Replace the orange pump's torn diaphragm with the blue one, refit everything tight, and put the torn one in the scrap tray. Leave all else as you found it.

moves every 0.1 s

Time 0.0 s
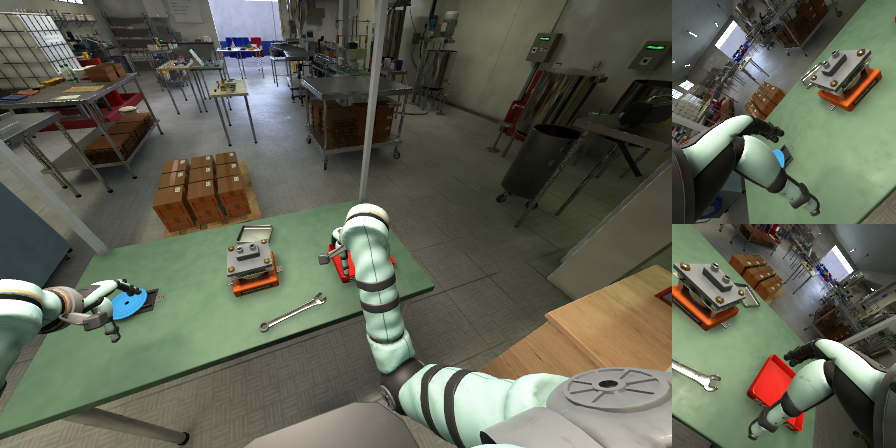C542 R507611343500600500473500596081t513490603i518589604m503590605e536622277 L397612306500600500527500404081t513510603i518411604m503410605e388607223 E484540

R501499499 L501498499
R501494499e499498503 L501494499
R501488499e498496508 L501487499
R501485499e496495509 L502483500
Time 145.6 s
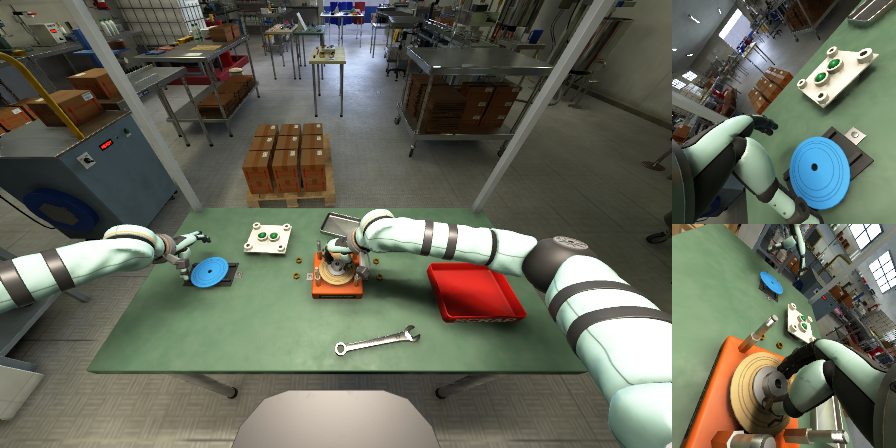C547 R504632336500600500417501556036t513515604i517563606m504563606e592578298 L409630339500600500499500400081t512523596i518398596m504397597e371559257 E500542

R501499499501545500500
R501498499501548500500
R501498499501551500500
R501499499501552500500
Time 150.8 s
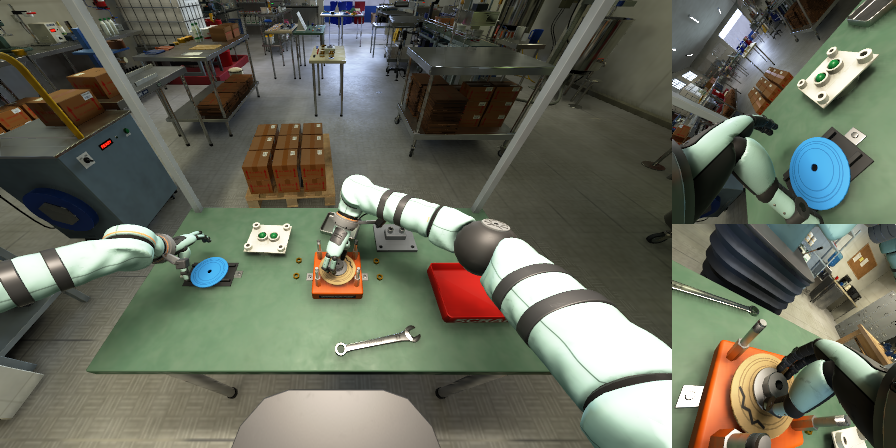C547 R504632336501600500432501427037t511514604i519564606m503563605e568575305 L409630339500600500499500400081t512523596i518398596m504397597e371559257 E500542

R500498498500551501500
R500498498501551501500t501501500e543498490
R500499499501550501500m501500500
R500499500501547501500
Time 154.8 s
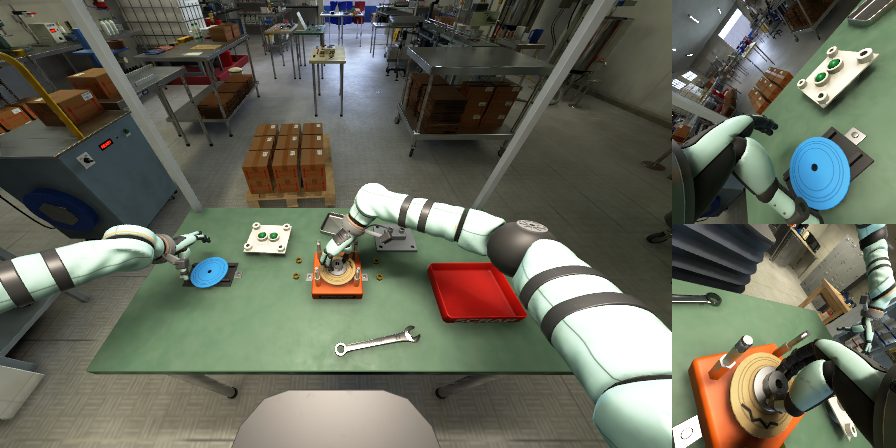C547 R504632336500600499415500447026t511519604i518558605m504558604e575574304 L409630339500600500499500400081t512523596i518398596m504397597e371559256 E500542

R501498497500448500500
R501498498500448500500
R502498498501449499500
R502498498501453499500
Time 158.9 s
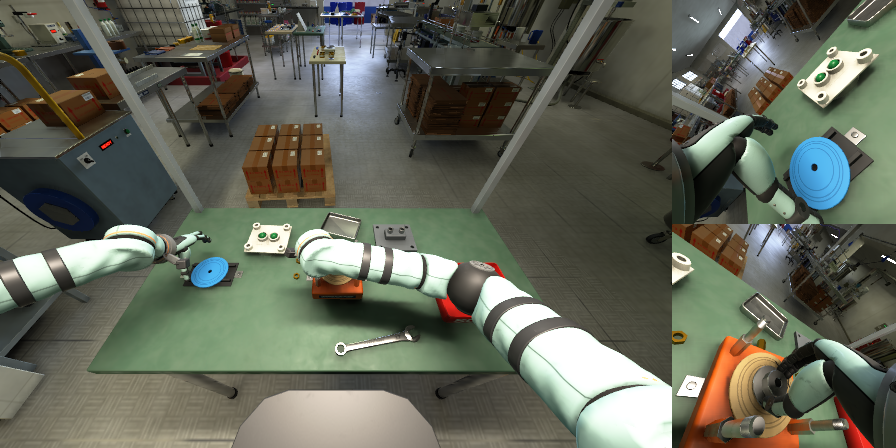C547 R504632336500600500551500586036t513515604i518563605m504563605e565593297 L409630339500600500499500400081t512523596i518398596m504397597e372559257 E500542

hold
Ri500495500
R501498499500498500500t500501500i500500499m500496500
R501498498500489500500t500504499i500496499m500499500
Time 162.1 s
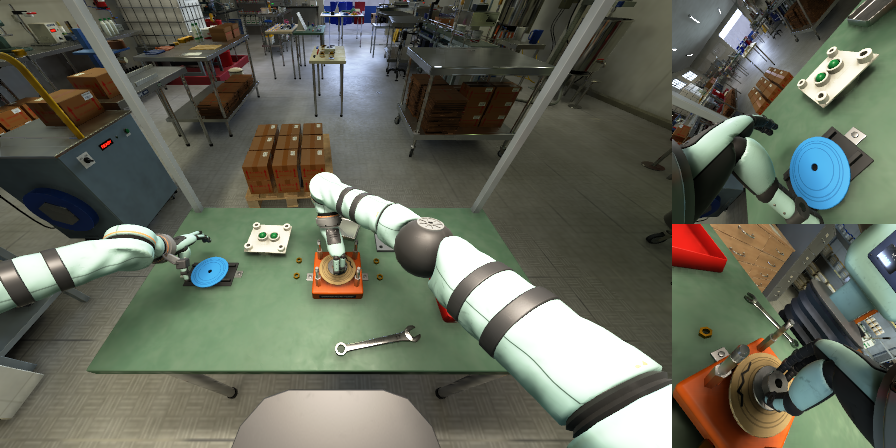C547 R504632336500600499516499401027t513520604i517559605m503558604e538571302 L409630339500600500499500400081t512523596i518398596m504397597e372559257 E500542

R502498498500505500500i500501500m500501500
R502498498500517500500t500498500i500501500m500501500
R502498498501530500500t500498500i500502500m500502500
R502498497501541500500t500498500i500502500m500503500
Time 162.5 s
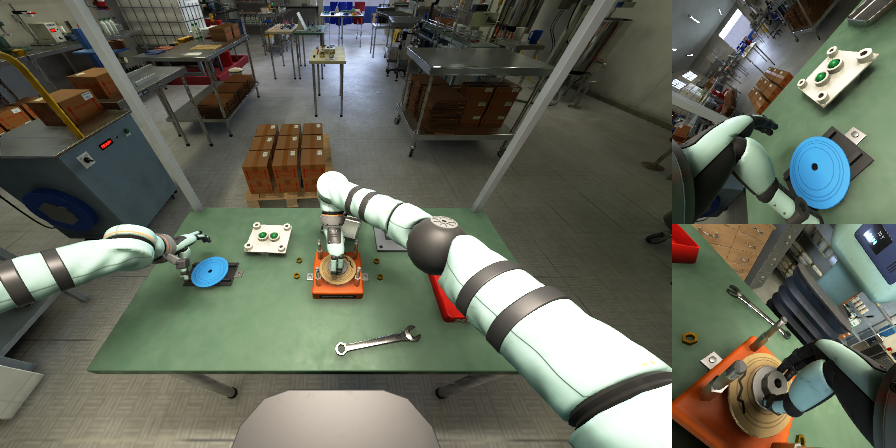C547 R504632336501600500491500400032t513517604i517562605m503560605e546572304 L409630339500600500499500400081t512523596i518398596m504397597e372559257 E500542

R502498497500548501500t500498500i499503500
R502498498500550501500t500498500i500501500
R501498498500551501500
R500498498500552501500
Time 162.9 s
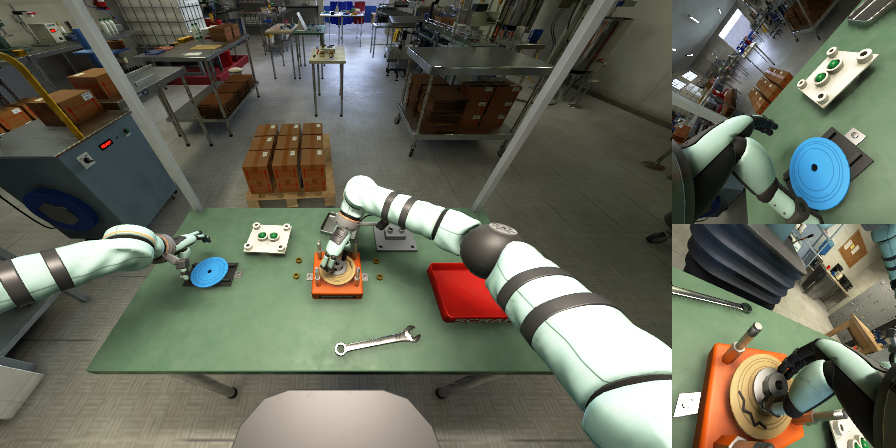C547 R504632336501600500425501434036t513514604i517563605m503562605e571577304 L409630339500600500499500400081t512523596i518398596m504397597e371559257 E500542

R500498498500552501500t500501500m500501501
R500499498501551501500t500501500
R500499499501549501500
R501498500500545501500i501500500
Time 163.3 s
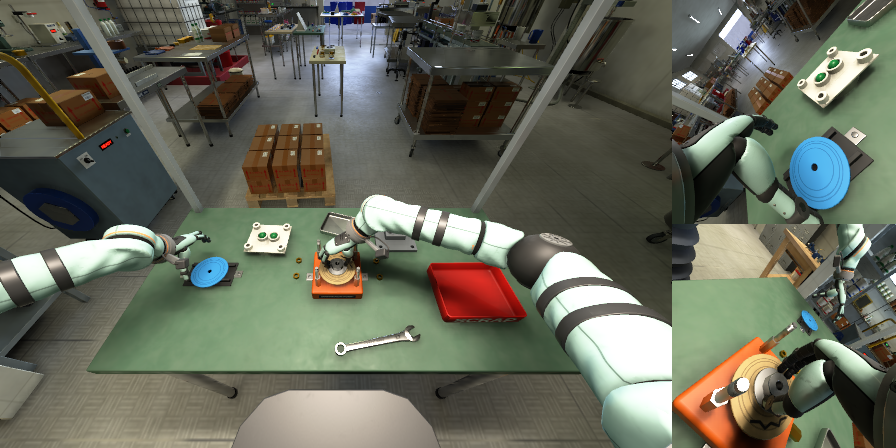C547 R504632336501600500400501506036t513515604i517563605m503563606e588577299 L409630339500600500499500400081t512523596i518398596m504397597e371559257 E500542

R501498501500542501500
R501499500501541501500
R501498500501541501500
R501498500501543501500
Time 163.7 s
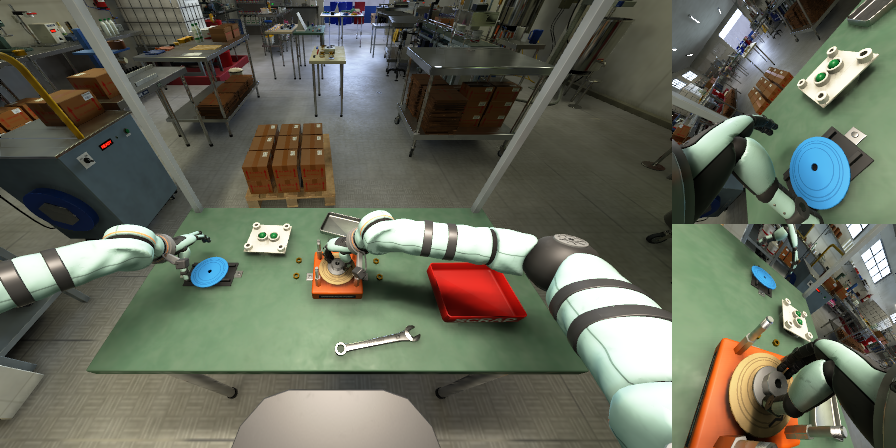C547 R504631336500600500423500564036t513515604i518563605m503563606e591577298 L409630339500600500499500400081t512523596i518398596m504397597e371559257 E500542

R501498499501547500500
R501498499501550500500
R501499499501551500500
R500500498501551500500
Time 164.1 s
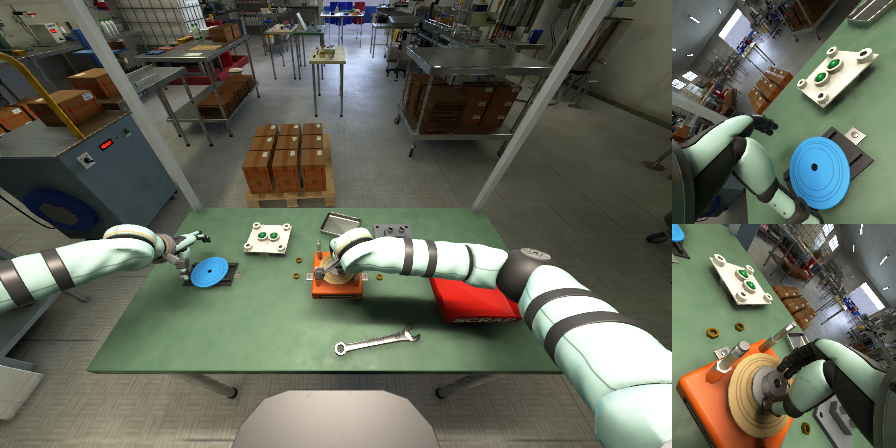C547 R504631336499600500486500599036t513515604i518563605m503563606e581586298 L409630339500600500499500400081t512523596i518398596m504397597e371559257 E500542

R500500498501549499500
R501499499500545499500
R502499499500532499500e468512495
R501500498500514499500
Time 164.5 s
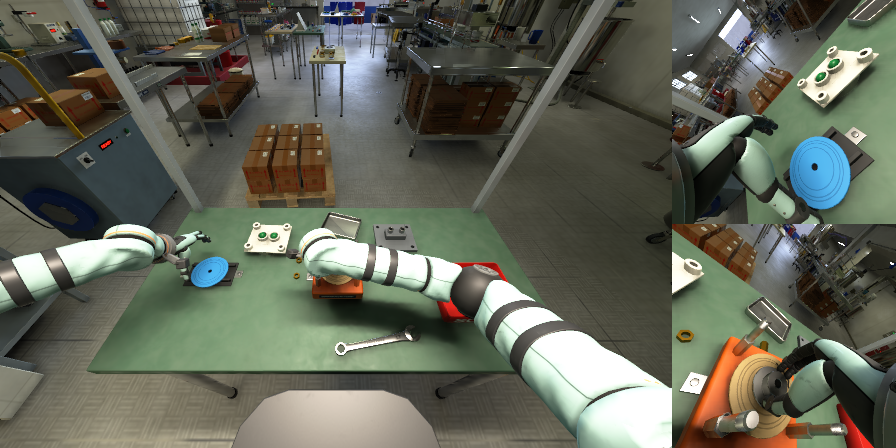C547 R504632336499600500549500587036t513515604i518563605m503563606e565595296 L409630339500600500499500400081t512523596i518398596m504397597e372559257 E500542

R501499498
hold
hold
Rt500505500i500495500m500494500
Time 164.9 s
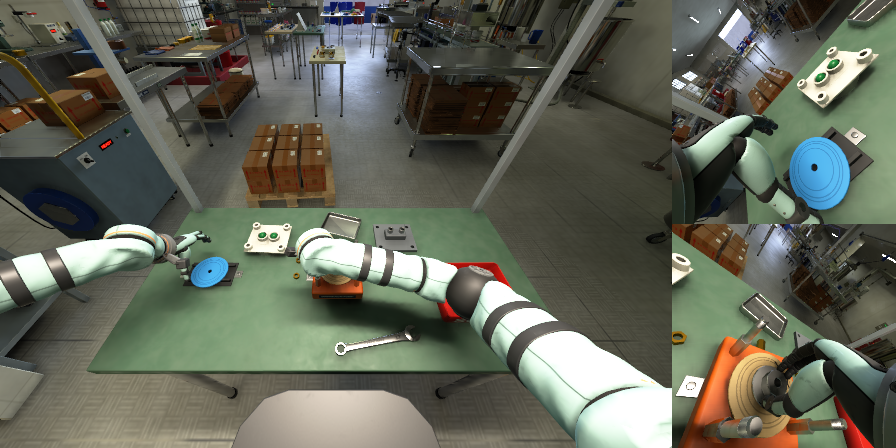C547 R504632336500600500551500586036t513515604i518563605m503563606e564595295 L409630339500600500499500400081t512523596i518398596m504397597e371559257 E500542

hold
R501499499i500495500m500494500
R501499499500498500500m500498499
R501499499500489500500t501512497i499491498m501496498
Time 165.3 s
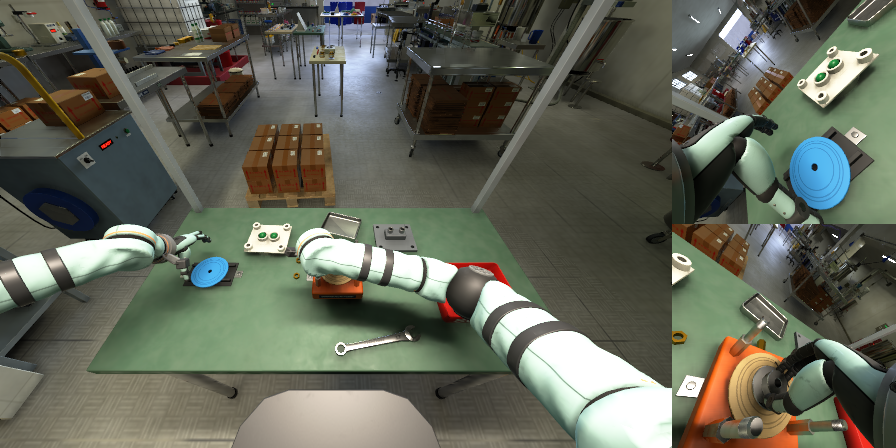C547 R504632336500600500550500587029t513518605i518560606m503559606e565595295 L409630339500600500499500400081t512523596i518398596m504397597e372559257 E500542

R501498498500478500500t502522494i499486496m501493497
R501498498500465500500t501521494
R501498499500455500500i499485496m500492498
R501498499499450500500
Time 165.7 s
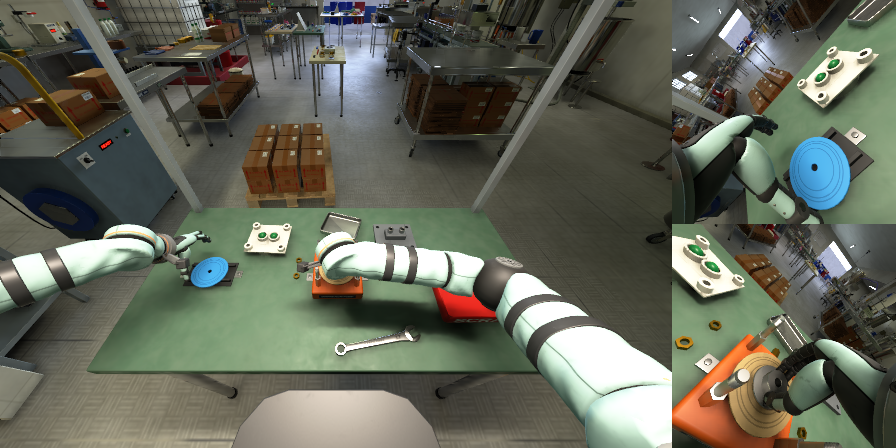C547 R504632336500600501502499600027t514520604i518560605m503558605e577589297 L409630339500600500499500400081t512523596i518398596m504397597e371559257 E500542

R500498500499450500500t501522493i500484495e536476502
R500498500499450501500t500523493i500483495m501492497
R500499499499451501500
R500499499499453500500t501524492
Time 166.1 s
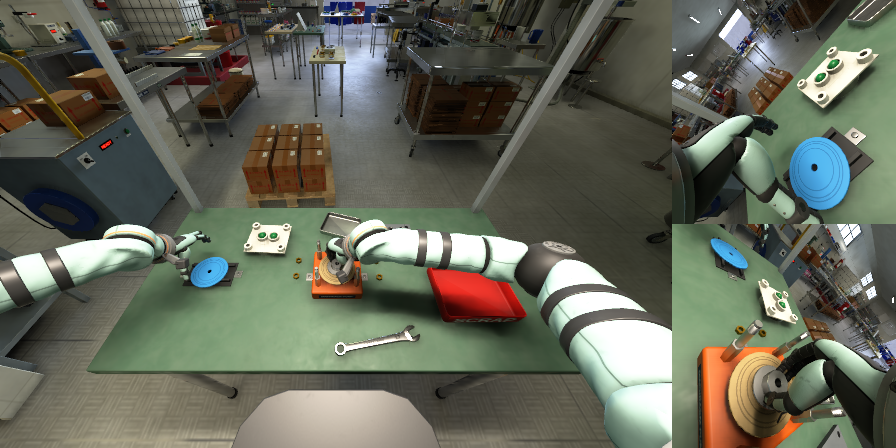C547 R504632337500600500432500574026t513520604i518559605m503558605e590579298 L409630339500600500499500400081t512523596i518398596m504397597e371559257 E500542

R500499498499456500500
R500499497499459501500
R499498497500459501500
R500499497500455500500
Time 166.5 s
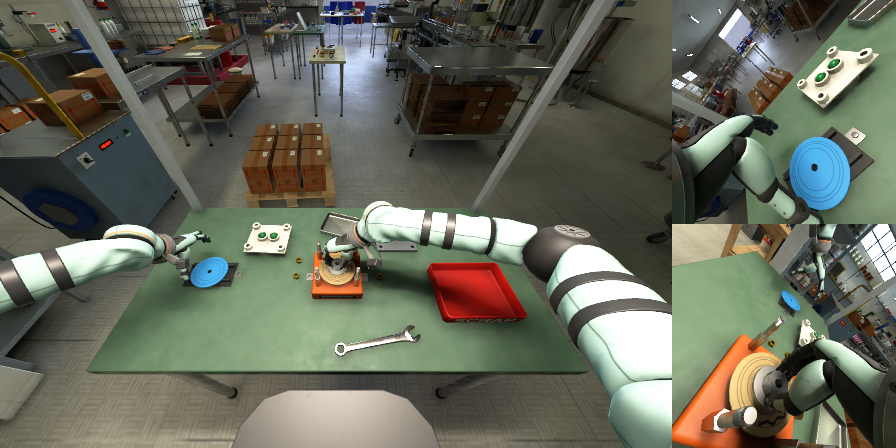C547 R504632336500600500402500518026t512520604i518559605m503558605e590573300 L409630339500600500499500400081t512523596i518398596m504397597e371559257 E500542

R500499496499451500500
R500499497499450500500
R501499497500449500500
R501499497500448500500
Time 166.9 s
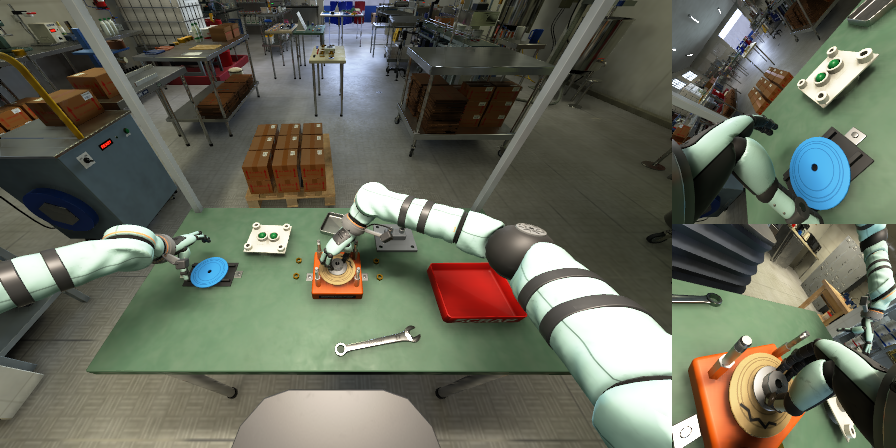C547 R504632336500600500416500446026t512519604i518559605m503558605e575575303 L409630339500600500499500400081t512523596i518398596m504397597e371559256 E500542

R501499497500448500500
R502499497500449499500
R502499498500449499500
R502498498500453499500
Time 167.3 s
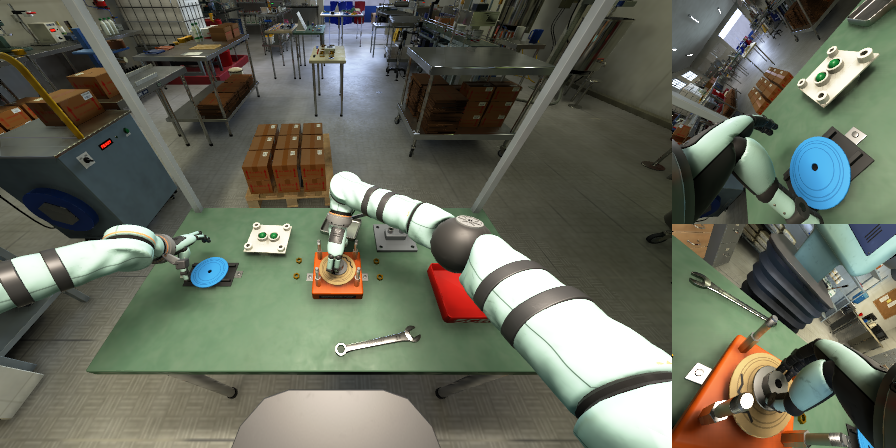C547 R504632336499600499478499402026t512519604i518559605m503558605e551573305 L409630339500600500499500400081t512523596i518398596m504397597e372559256 E500542

R502498498501460499500
R502499498501476498500
R503499498501491498500
hold
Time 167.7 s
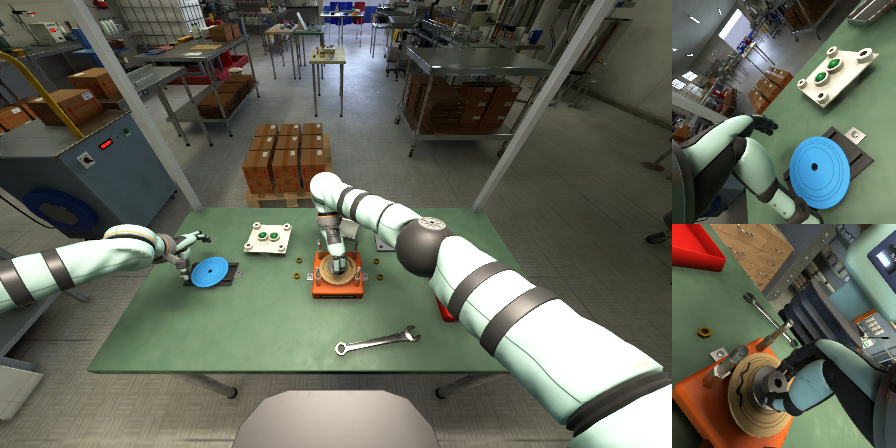C547 R504632336500600499516499401026t513519604i518559605m503558605e539571303 L409630339500600500499500400081t512523596i518398596m504397597e372559257 E500542

hold
Rt502519495i499488497m500494499
R502498498500502500500t501506499i500496499m500498500
R502498498500511500500t500499500i500501500m500501500
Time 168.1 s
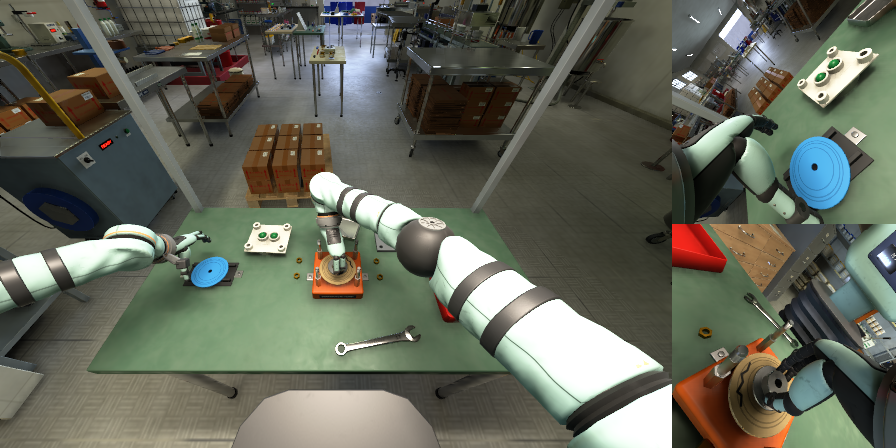C547 R504632336500600499515499401027t513519604i518559605m503558606e539571303 L409630339500600500499500400081t512523596i518398596m504397597e372559257 E500542

R502498498500522500500t500499500i500501500
R502498498500533500500t500499500i500502500m500502500
R502498498501542500500t501498500i500502500m500502500e549505507
R502499497501547500500t501496500i500504500m500504500
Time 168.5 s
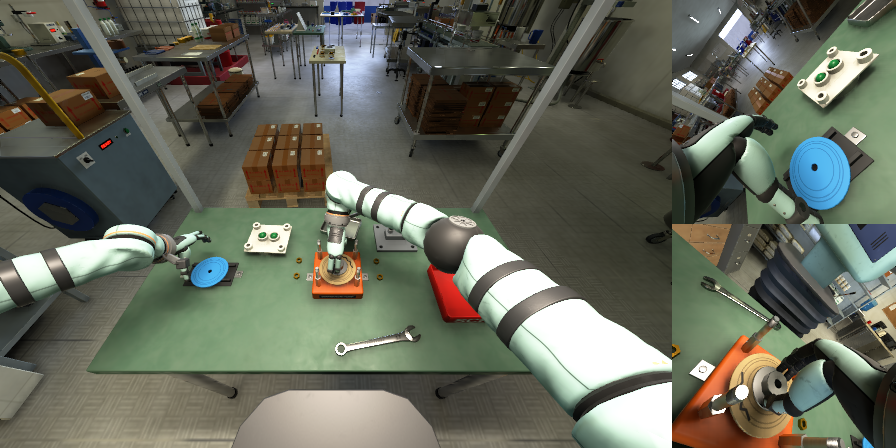C547 R504631336501600500468500405032t513517605i518562606m503560605e554573305 L409630339500600500499500400081t512523596i518398596m504397597e372559257 E500542

R502499497500548501500i500502500
R501499498500545501500t500498500
R501499499500538501500t499500500
R501499499500522501500
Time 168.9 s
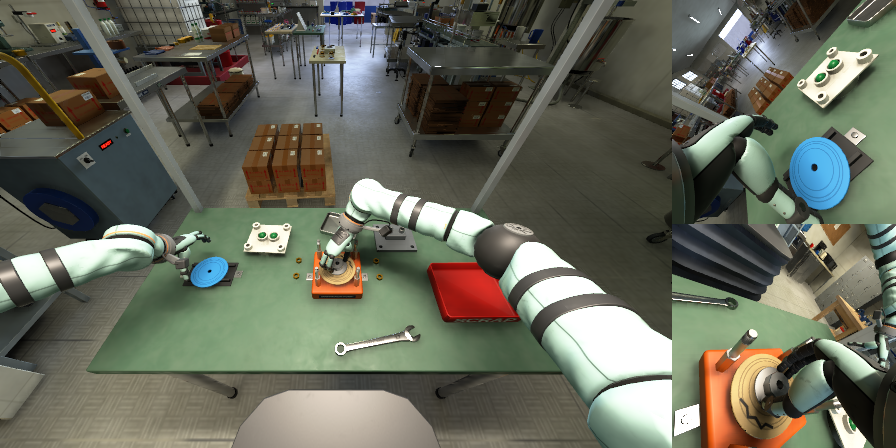C547 R504632336501600500416501446037t513514604i518564606m503563605e575576303 L409630339500600500499500400081t512523596i518398596m504397597e371559257 E500542

R500499499500507501500t500501500
R500499499t500501500
hold
Rt500503500i500496500m500497500
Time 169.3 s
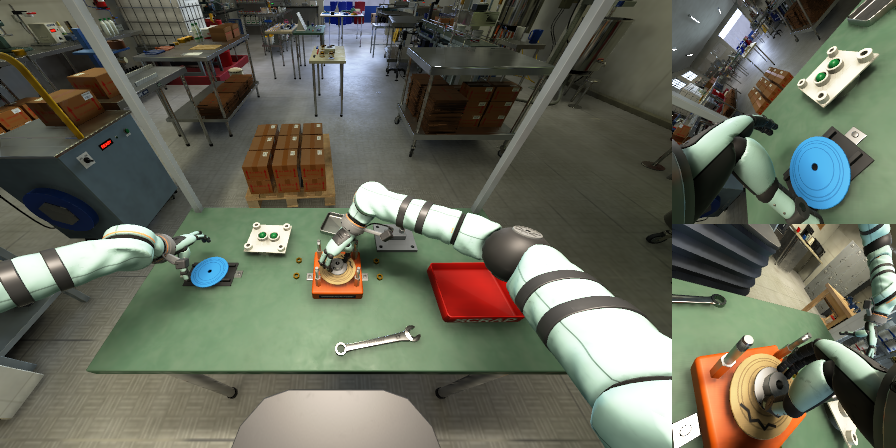C547 R504632336500600500413500451036t513515604i518564606m503563605e577577303 L409630339500600500499500400081t512523596i518398596m504397597e372559257 E500542

Rt500505500i500494500m500495500
Rt500505500i500494500m500495500
Rt500505500i500495500m500495500
R501498499500498500500t500505499i500496499m500498499
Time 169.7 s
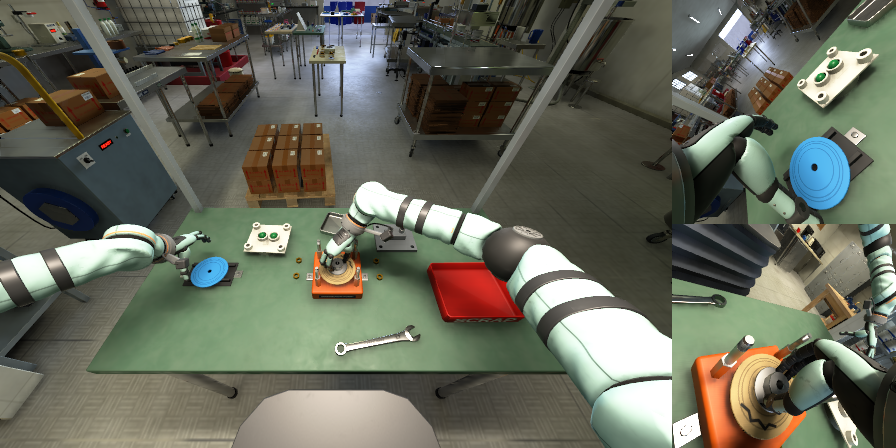C547 R504632336500600500413500451029t513518605i518559606m503559606e577577303 L409630339500600500499500400081t512523596i518398596m504397597e371559257 E500542

R501498499500489500500t501514496i499491497m501496498
R501498499500479500500t502523493i499486495m501493497
R501498499500467500500t501524492i499485495m501492497
R501497499500457500500i499484495m500491497
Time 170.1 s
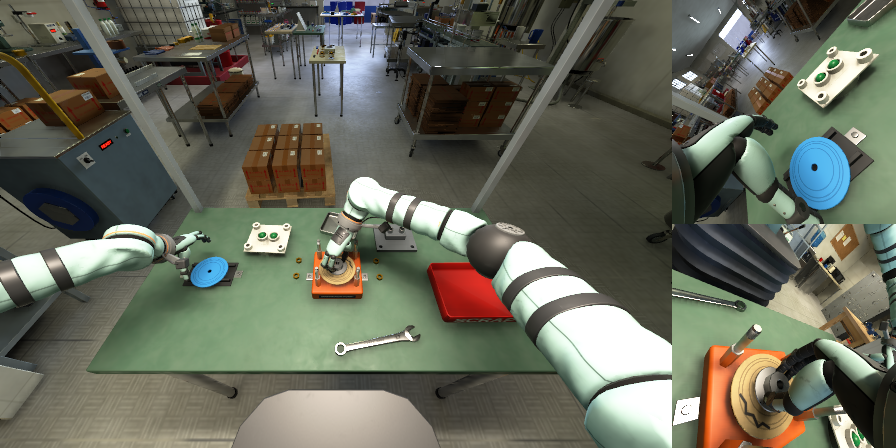C547 R504632336500600500432500426026t514520604i518558605m504559605e568576305 L409630339500600500499500400081t512523596i518398596m504397597e371559257 E500542

R500496499500453500500
R500496499500453500500
R500497498500456499500
R500497498500462499500
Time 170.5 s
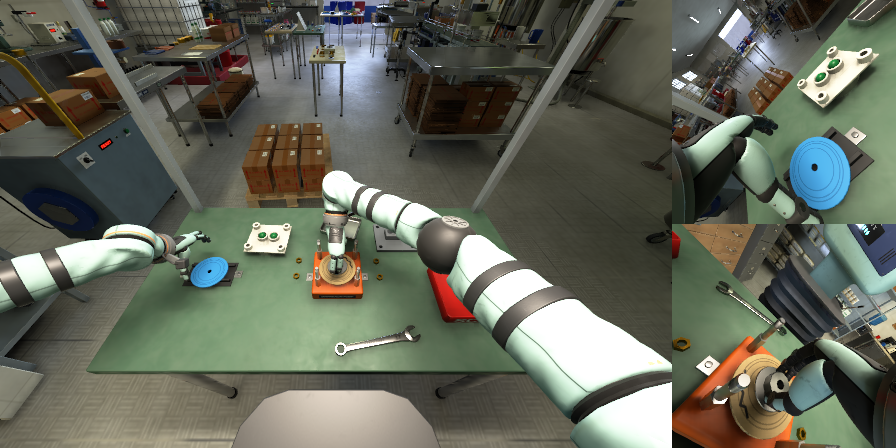C547 R504631336500600499496499400026t514520604i517558605m503559605e545572304 L409630339500600500499500400081t512523596i518398596m504397597e371559257 E500542

R500495498501477500500
R500494498501492500500
R501493498
R502491498
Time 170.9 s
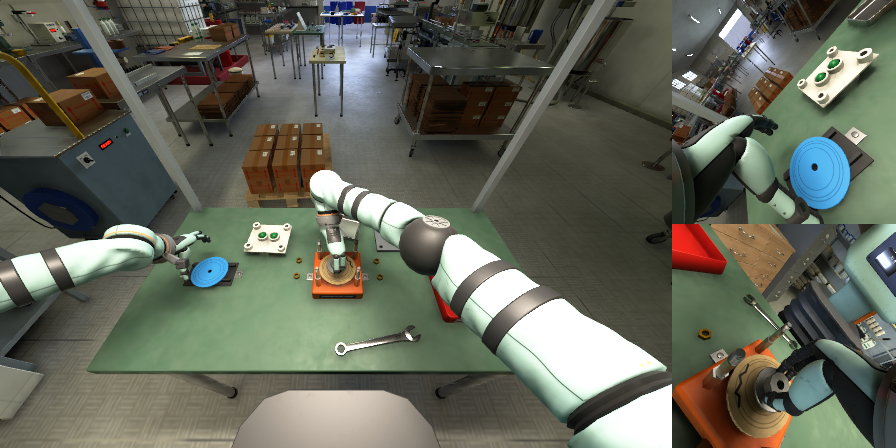C547 R504630336500600499516499401026t513520604i517558605m503559605e540571303 L409630339500600500499500400081t512523596i518398596m504397597e372559257 E500542

R502489498
R502489498
R502491498
R501493498
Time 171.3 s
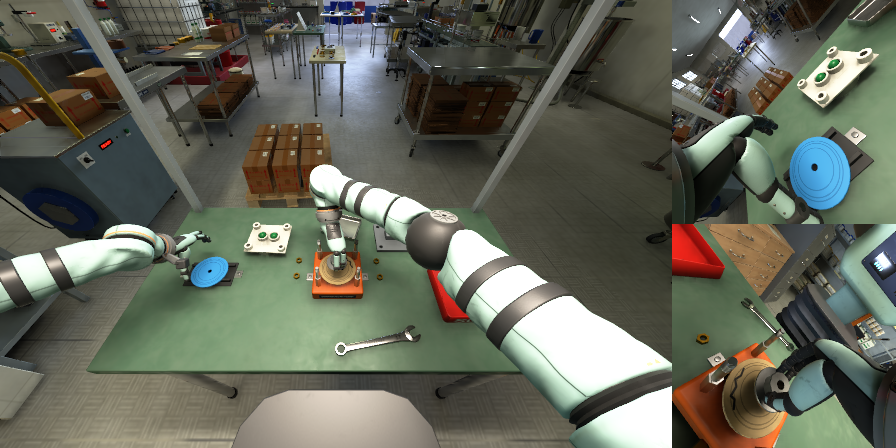C547 R504626336500600500516500401026t513520604i517558605m503559605e543569304 L409630339500600500499500400081t512523596i518398596m504397597e372559257 E500542

R501495498
hold
hold
Rt500523492
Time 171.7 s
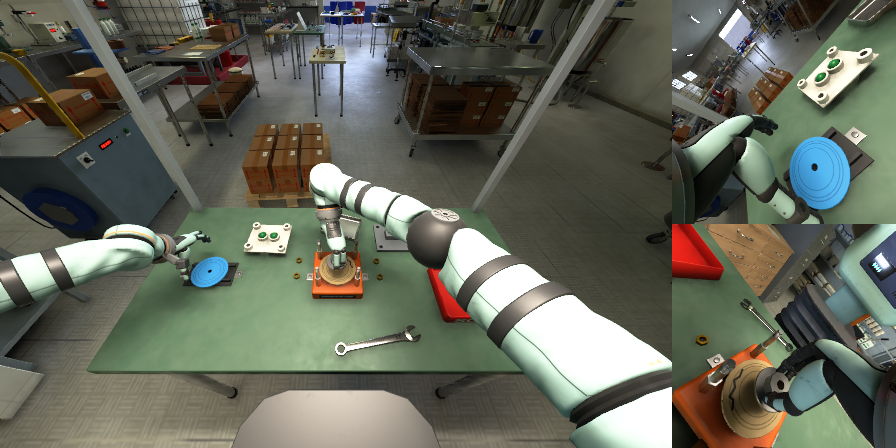C547 R504626336500600500516500401026t513520604i517558605m503559605e543568305 L409630339500600500499500400081t512523596i518398596m504397597e372559257 E500542

hold
hold
hold
hold
hold
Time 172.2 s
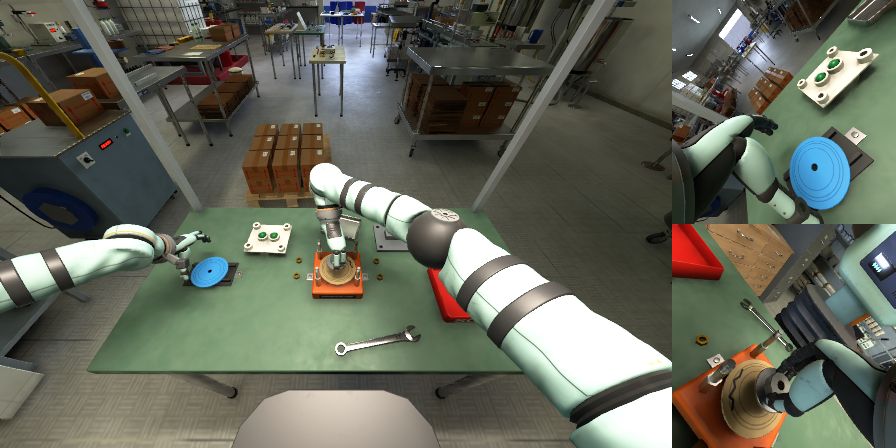C547 R504626336500600500516500401026t512520604i517557605m503559605e543569305 L409630339500600500499500400081t512523596i518398596m504397597e372559257 E500542

R502498497
hold
hold
hold
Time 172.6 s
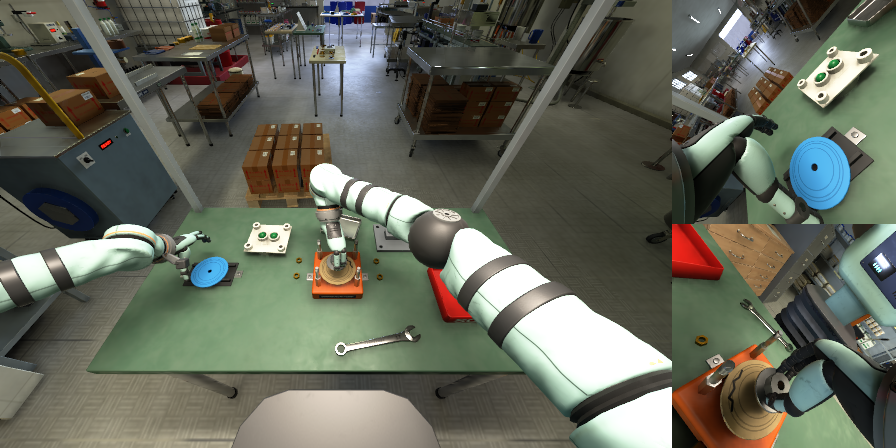C547 R504626336500600500516500401026t512520604i517557605m503559605e543569305 L409630339500600500499500400081t512523596i518398596m504397597e372559257 E500542

R501485499500511500500 L507503497504500500500
R502473499500523500500e525485508 L512508495507500500500
R509467499500534500500 L509512496
R518466501500541500500 L504513498
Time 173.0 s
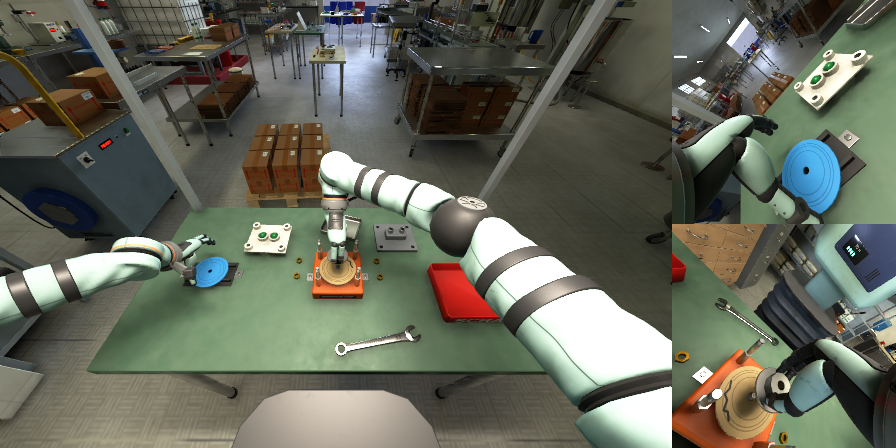C547 R506617336501600500484500401026t512520604i517557605m503559605e556564308 L412634338500600506499506400081t512523596i518398596m504397597e372563256 E500542

R532477504500543501500 L502508499
R544490507500542501500
R549498508500541501500
R549503507499540501500e561503479
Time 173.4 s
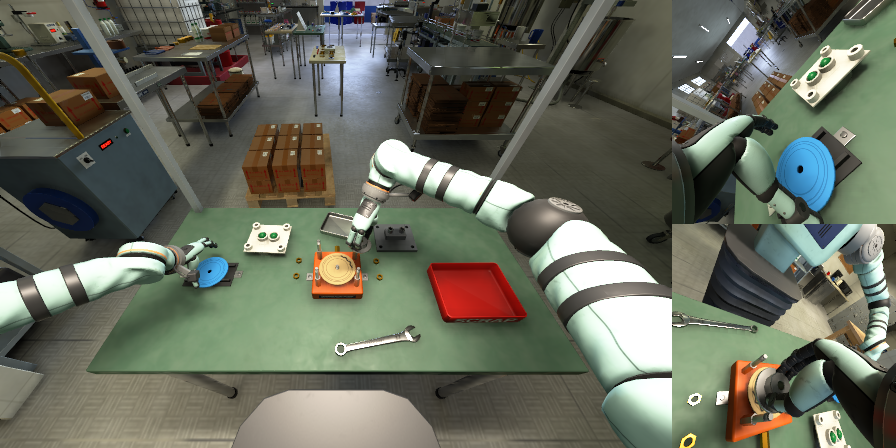C547 R522611339500600500428500430026t511520604i517557605m503559605e585564304 L412636338500600506499506400081t512523596i518398596m504397597e372565256 E500542

R545514506499536500500
R540524506500532500500
R537530506500529500500
R536532505500528500500
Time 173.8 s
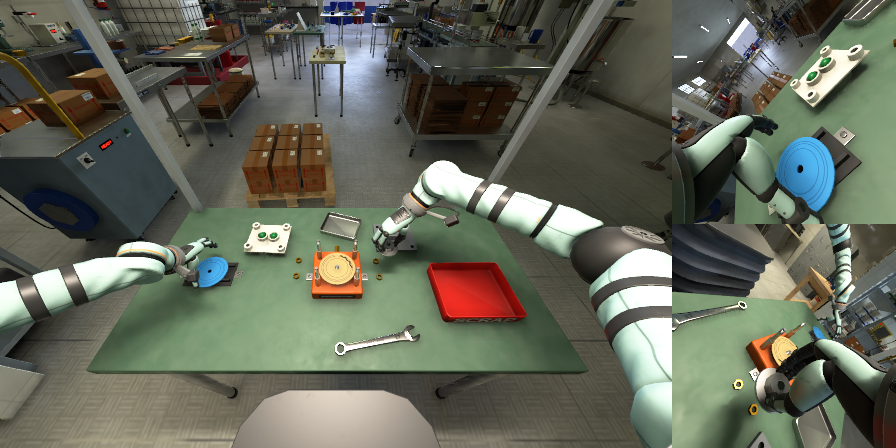C547 R540621343500600499403500475026t511520604i517557605m503559605e605568293 L412636338500600506499506400081t512523596i518398596m504397597e372565256 E500542

R534534504500527500500t503523493
R530535504501525500500
R519536502501515500500
R507534500500505500500
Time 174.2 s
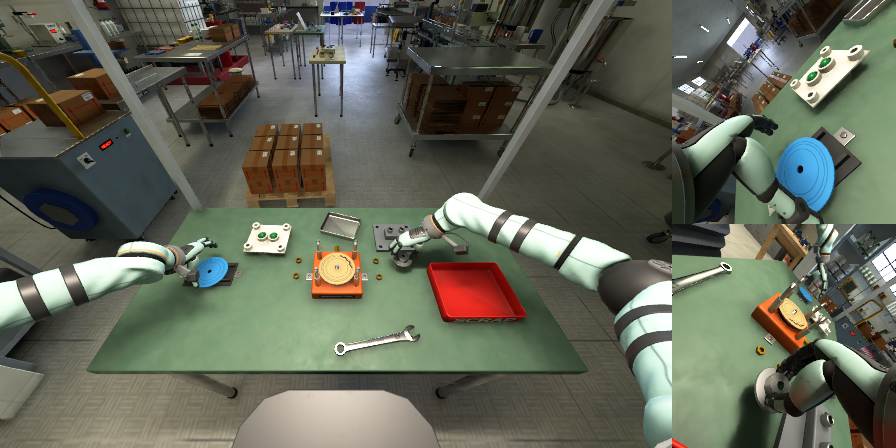C547 R553638345499600500400499510026t512519604i517557605m503559605e611576285 L412636338500600506499506400081t512523596i518398596m504397597e371565256 E500542

R501525499
R499515499
R500506499
R500500499501499500500
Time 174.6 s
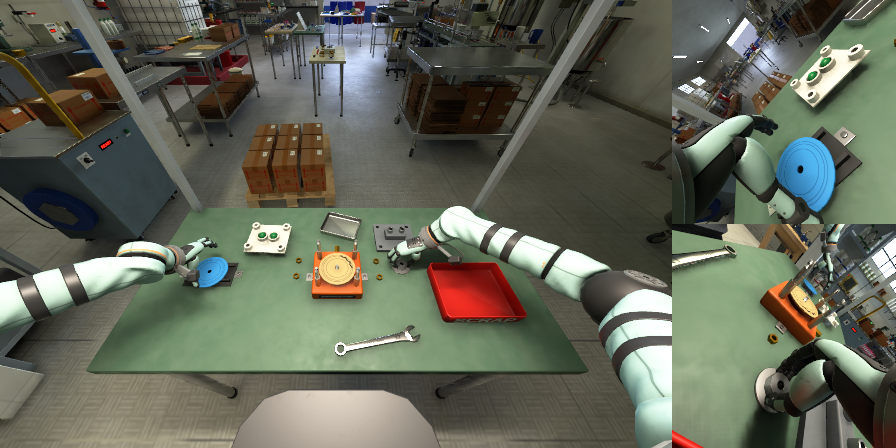C547 R553646345499600499401500510026t512519604i517557605m503559605e610581284 L412636338500600506499506400081t512523596i518398596m504397597e372565256 E500542

hold
hold
hold
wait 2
R499498499 L500499499
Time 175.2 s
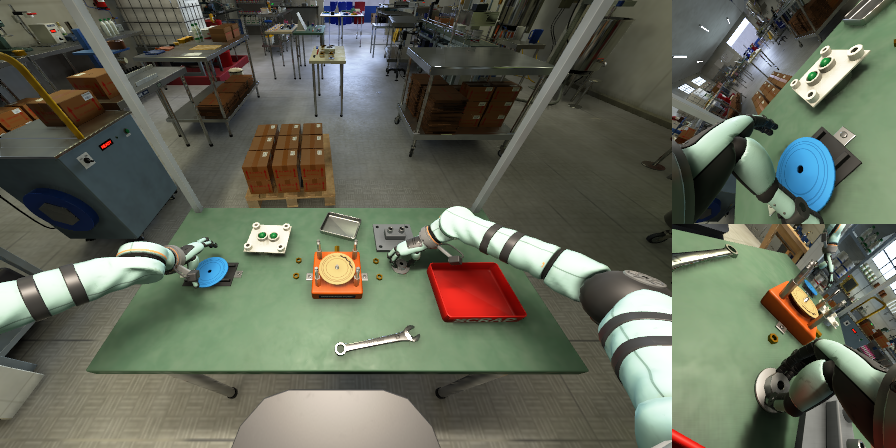C547 R553646345500600500400500510026t512519604i517557605m503559605e609581284 L412636338500600506499506400081t512523596i518398596m504397597e372565256 E500542

hold
hold
hold
Rt501512497i500492498m500496499 L497507501
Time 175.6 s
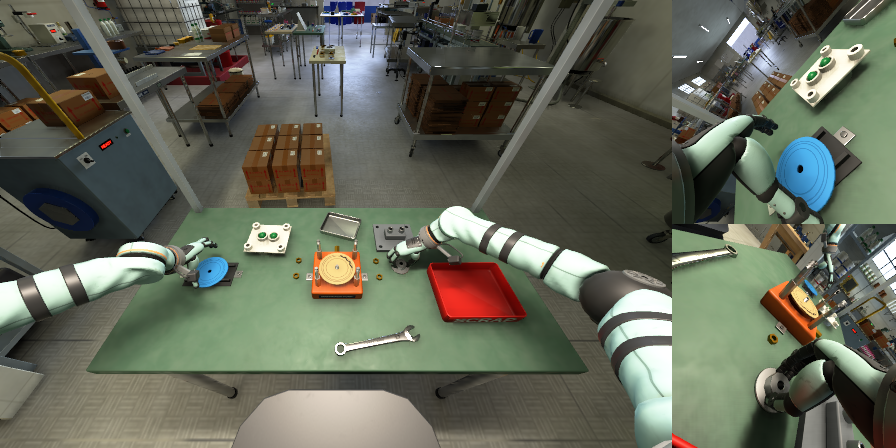C547 R553646345499600500400500510026t512519604i517557605m503559605e609581284 L412637339500600506499506400081t512523596i518398596m504397597e372565256 E500542

Rt500499500i500499500m500499500 L494515502
R500499500i500501500m500501500 L495520501
R500497500t500499500i500502500m500502500e499496503 L498522500
R500486499t500499500i500503500m500503500 L499518500
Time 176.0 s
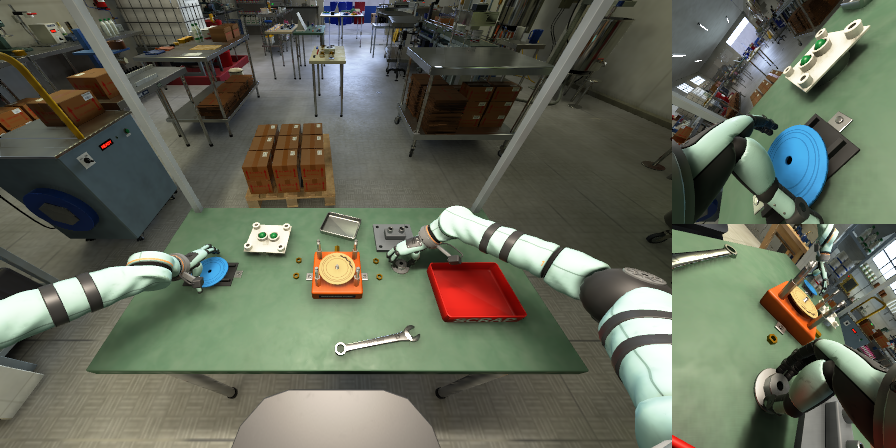C547 R553645345500600500400500510031t512517604i517559605m503560605e609580285 L410647339500600505499505400081t512523596i518398596m504397597e373571257 E500542

R500473499t500498500i500503500m500503500 L500511500
R498464498t500493500i500508500m500508500 L501504499
R493460497500503500500t501488500i500513500m501513500
R484463496500514500500t501485500i500517500m501516500
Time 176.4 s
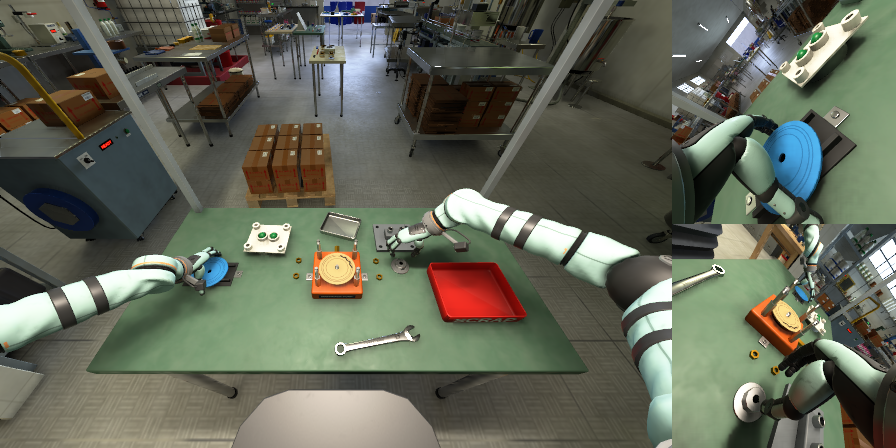C547 R550630345500600500401500515049t512508604i517570605m503571605e613572285 L410649340500600506499506400081t512523596i518398596m504397597e374574257 E500542

R475468495501526500500t501483500i500518500m501518500
R469472493501531501500t500483498i500518498m500518499
R465475492501531502500t500482495i500517495m500518496
R463478492501531502500t500483492i500516491m500516492
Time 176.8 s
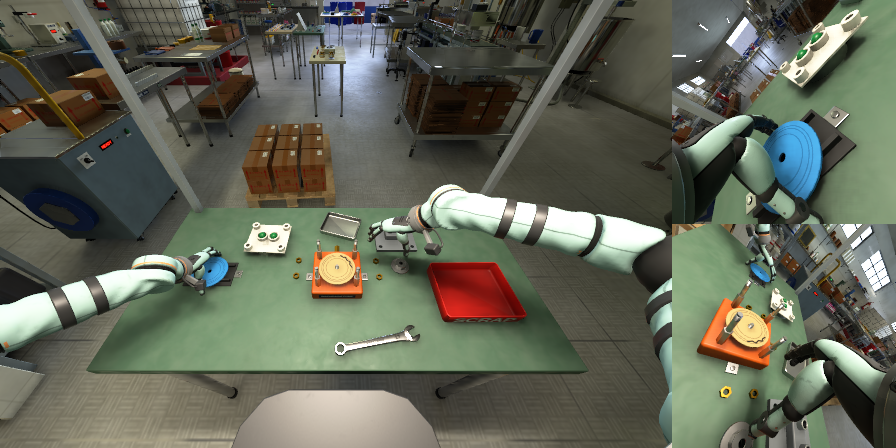C547 R536619342500600502418499557081t513487602i518592603m503593603e615562286 L410649340500600506499506400081t512523596i518398596m504397597e374574257 E500542

R462480492501532502500t500486493i500512493m500512493
R461484492502534502500t499492495i500508495
R460489493502537502500t500496497
R459494493502538502500
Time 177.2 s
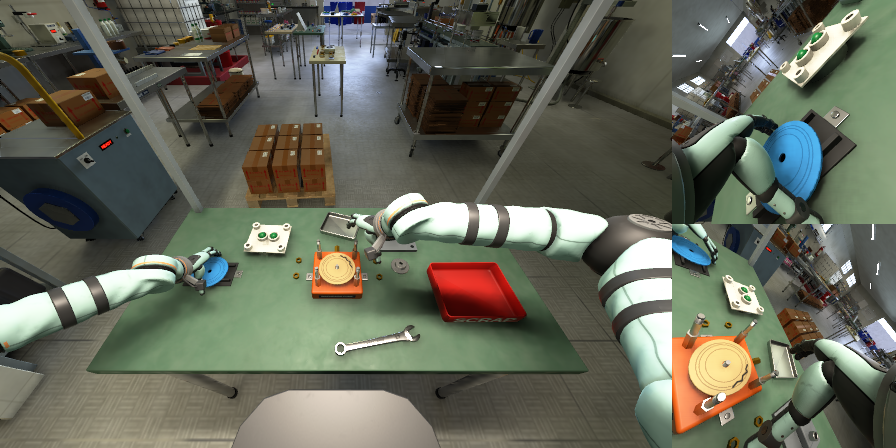C547 R518613339499600504458496591081t512476596i518602596m503602598e603563296 L410649340500600506499506400081t512523596i518398596m504397597e374574257 E500542

R460499492502537501500
R465509493502532501500
R473520494502525501500
R485531495501514501500
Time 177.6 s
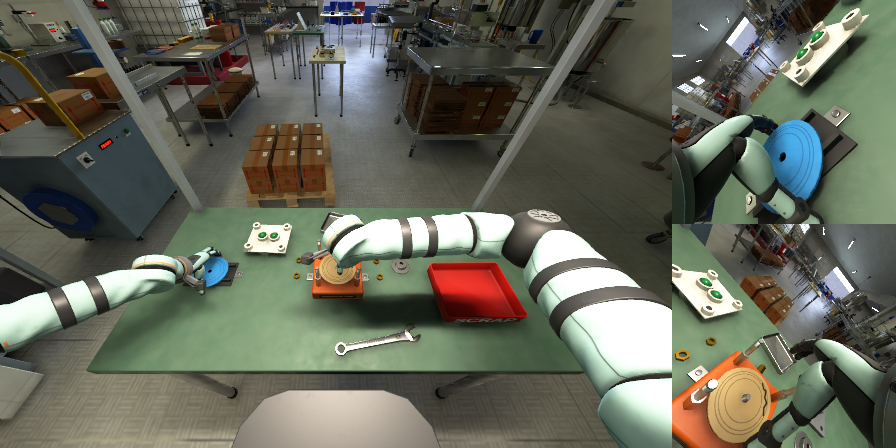C547 R504620337500600506500494600081t513476595i518603596m503602597e581569304 L410649340500600506499506400081t512523596i518398596m504397597e375574257 E500542

R495538497
R501539498e494520494
R502536499e496516495
R501526499
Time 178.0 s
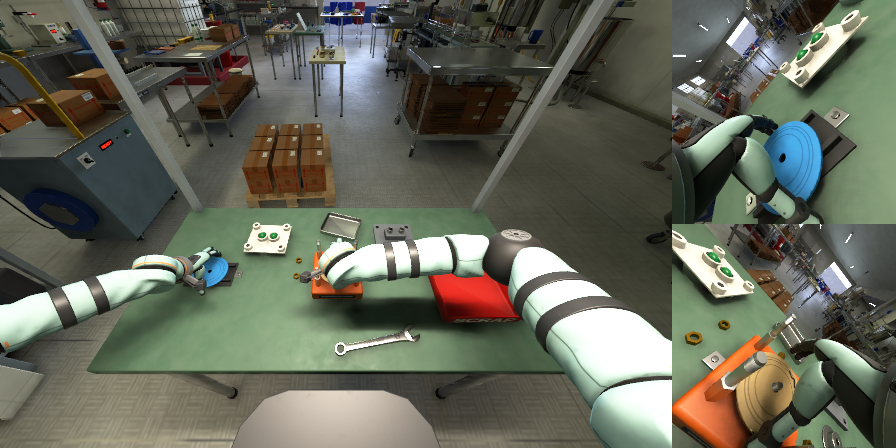C547 R503637336500600506501494600081t513476595i518603596m503602597e576578303 L410649340500600506499506400081t512523596i518398596m504397597e374574257 E500542

R501515498
R501506499
R501501499
hold
hold
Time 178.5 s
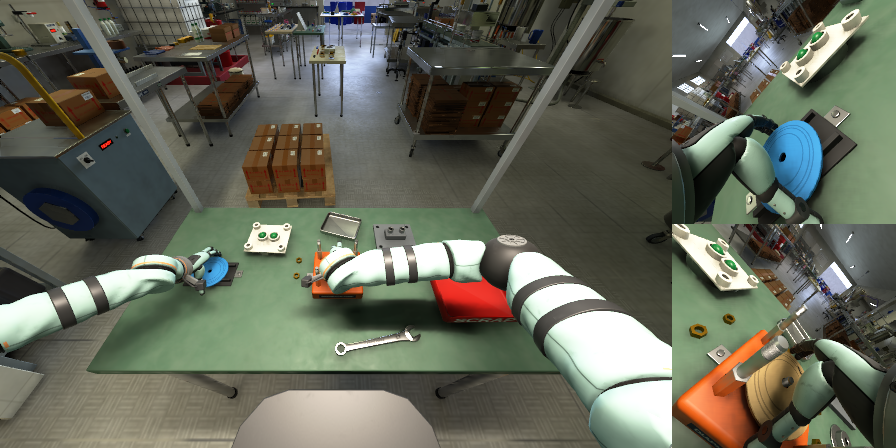C547 R503640336500600507501493600081t513476595i518603596m503602597e576581302 L410649340500600506499506400081t512523596i518398596m504397597e374574257 E500542

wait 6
R502499499t500504503i500493504m500495503 Lt501496503i500506504m500506504
Rt500511506 Lt501495504i500510507
Rt500510506i500493504m500495503 Lt500496503i500506504m500506504
R501498499t500503502i500499501m500496503 Lt500499501i500502501m500506504
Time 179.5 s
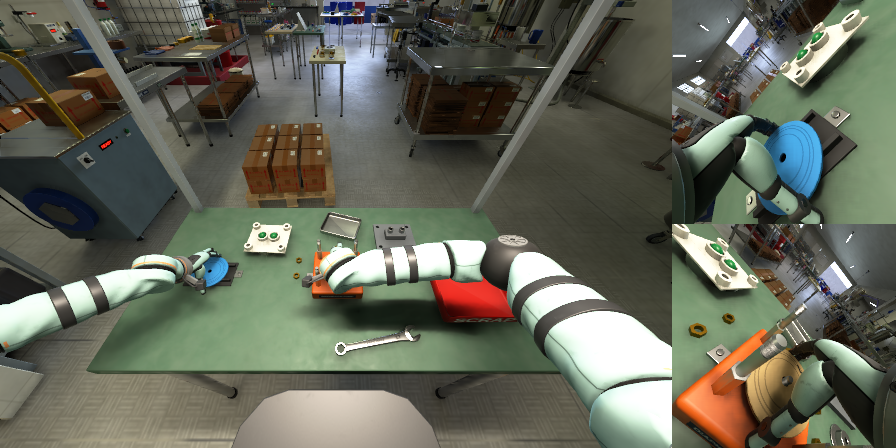C547 R503640336500600506501494600081t513481599i518598599m503598600e576581302 L410649340500600506499506400081t513520598i518401600m504402601e374574257 E500542

Rt500495497m500496503 Lt500501499i500508503m500502500
Rt500498498i500497501m500500499 Lt500496501i500509504m500502500
Rt500504501i500494502m500501499 Li500507503m500500499
Rt500507503i500494502m500499499 L501500498500500500500t500495502
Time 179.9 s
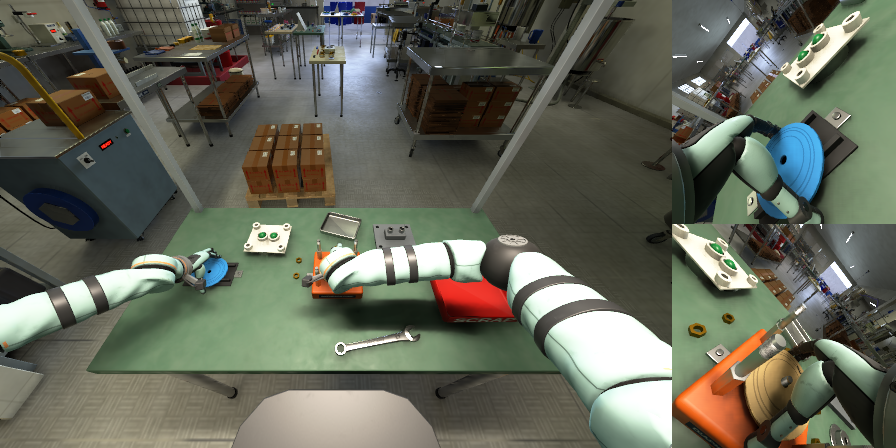C547 R503640336500600506501494600081t513480598i518596600m503597601e576581302 L410648340500600506499506400081t513520598i518405602m504405602e374573257 E500542

Li500506502
Rt500506502i500493503m500497501 Lt500496501i500507502m500501500
R501497499m500497501 L501498499
R501495499t500505502i499492503 L501496499t500495502i500508503
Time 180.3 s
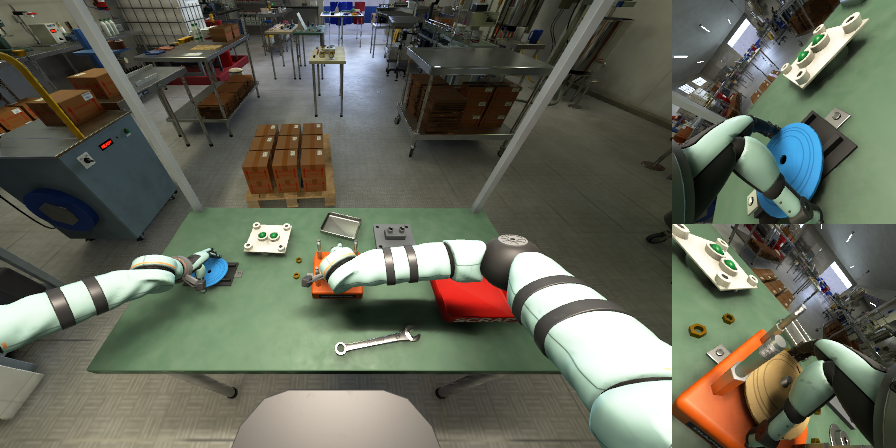C547 R503639336500600506501494600081t513483599i518595601m503595601e576581302 L410648340500600507499507400081t513517599i518405602m504405602e374573257 E500542

R501493499m500497501 L501495499
R501493499t499503501 L501495498
L501496498t500497501i499504501m500502500
hold
